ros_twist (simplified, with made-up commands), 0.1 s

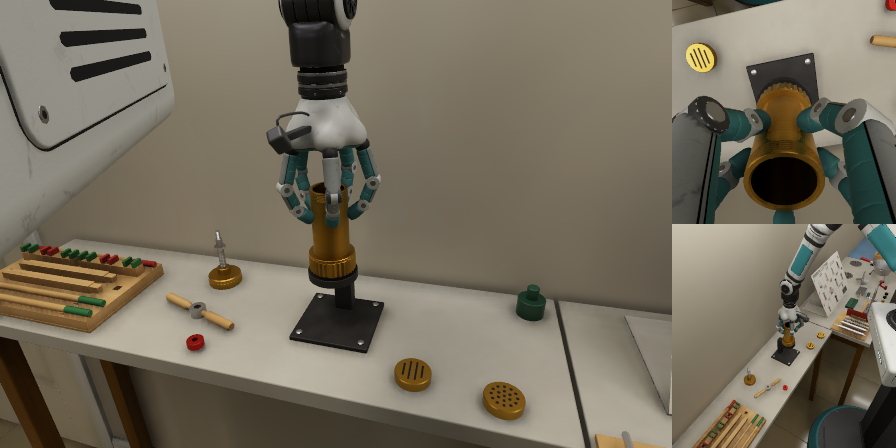R 477 -207 201, 0 0 -100, 100 1 0, 45, tips 0 -31 146, 29 -10 146, 19 24 145, -18 25 146, -29 -10 145. Base. Camera -67 -163 433, 90 -9 -42, -12 -99 -5

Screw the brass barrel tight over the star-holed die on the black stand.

twist: {linear: {x: -0.003, y: -0.007, z: -0.004}, angular: {x: 0.01, y: 0.05, z: -1.99}}
gripper: {position: 0.031}
thumb: {thumb_x: 0.000, thumb_y: 0.000, thumb_z: 0.000}
index: {index_x: 0.000, index_y: 0.000, index_z: 0.000}
middle: {middle_x: 0.000, middle_y: 0.000, middle_z: 0.000}
ring: {ring_x: 0.000, ring_y: 0.000, ring_z: 0.000}
little: {little_x: 0.000, little_y: 0.000, little_z: 0.000}
cmd_vel: {linear: {x: 0.000, y: 0.000}, angular: {z: 0.00}}
